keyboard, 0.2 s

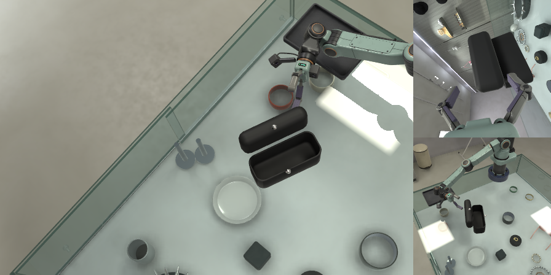R 33 1146 507, -33 -8 -94, 6 99 -11, 92. Camera 1256, -14 93 35, 99 15 0

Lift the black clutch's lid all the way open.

> d6 r23 w18
